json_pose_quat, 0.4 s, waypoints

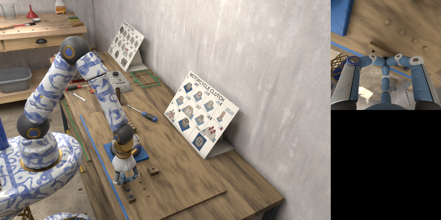R 312 -241 51, 0 0 -100, -12 -99 0, 4, tips 0 -11 132, 9 5 132, -8 4 132. Base. Camera -36 -923 919, 51 66 -56, 82 -57 7
{"arm": {"position": [0.312, -0.241, 0.051], "rotation": [0.002, 0.998, -0.059, 0.002], "gripper": 0.004, "thumb": [0.000, -0.011, 0.132], "index": [0.009, 0.005, 0.132], "middle": [-0.008, 0.004, 0.132]}, "base": [0.000, 0.000, 0.000]}

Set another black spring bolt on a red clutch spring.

{"arm": {"position": [0.317, -0.228, 0.124], "rotation": [0.005, 0.997, 0.072, -0.001], "gripper": 0.000, "thumb": [0.000, -0.006, 0.129], "index": [0.002, 0.000, 0.127], "middle": [-0.001, 0.000, 0.127]}}
